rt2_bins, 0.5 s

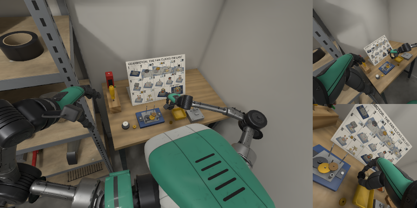R 524 -125 99, 11 -3 -99, 99 13 10, 48, tips 21 34 125, 21 70 128, 4 123 122, -14 121 116, -33 115 95. L 275 253 458, 14 -36 -92, -96 17 -21, 90, tips 15 6 124, 21 -99 125, 4 -100 125, -12 -100 122, -28 -100 105. Base. Camera -24 163 850, 60 -21 -77, -21 -97 11

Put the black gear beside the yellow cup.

0 128 128 88 128 128 128 168 128 128 128 128 128 128 128 128 128 128 128 128 128 128 128 128 128 128 128 128 128 15 128 128 128 128 128 128 128 128 128 128 128 128 128 128 128 128 128 128
